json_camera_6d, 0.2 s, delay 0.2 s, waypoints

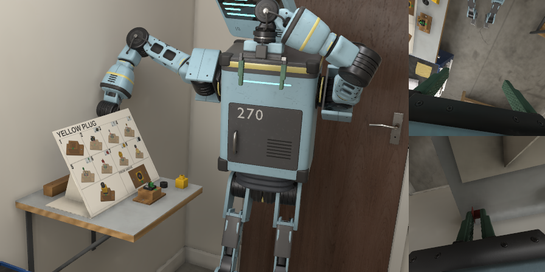R -406 95 2056, -13 94 31, -43 23 -87, 15. L 167 -156 1489, -5 96 27, 96 13 -27, 110. Base. Camera 714, 5 -96 -27
{"right": {"position": [-0.406, 0.095, 2.056], "rotation": [0.894, 0.245, -0.376, -0.430, 0.226, -0.874], "gripper": 0.015}, "left": {"position": [0.167, -0.156, 1.489], "rotation": [0.290, -0.245, 0.925, 0.956, 0.128, -0.266], "gripper": 0.110}, "base": [0.000, 0.000, 0.000]}

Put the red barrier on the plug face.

{"right": {"position": [-0.393, 0.050, 2.033], "rotation": [0.559, 0.286, -0.778, -0.825, 0.100, -0.556], "gripper": 0.008}, "left": {"position": [0.167, -0.155, 1.489], "rotation": [0.291, -0.250, 0.924, 0.956, 0.125, -0.267], "gripper": 0.110}, "base": [0.000, 0.000, 0.001]}
